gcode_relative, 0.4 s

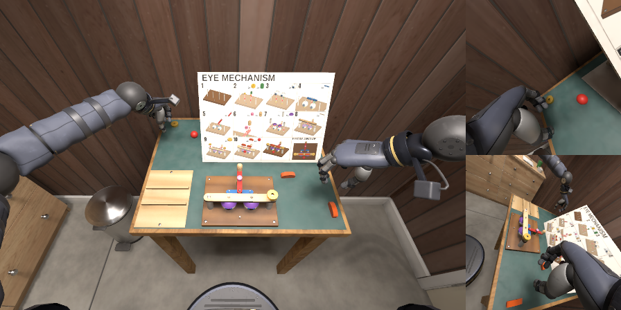R 388 -249 1034, 0 0 -100, 49 87 0, 29, tips 15 25 125, 24 68 125, 6 69 125, -10 40 66, -22 39 59. L 677 244 947, 0 -1 -100, -100 1 0, 37, tips 15 -21 124, 24 -72 125, 6 -73 126, -10 -40 66, -21 -39 59. Base. Head 0 52. Camera 125 0 1472, 61 0 -79, 0 -100 0

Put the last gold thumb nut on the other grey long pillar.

T1 G91 G1 X0.0 Y0.0 Z0.0 A0.0 B0.0 C0.0 S28.4
T2 G91 G1 X69.4 Y-0.1 Z-30.3
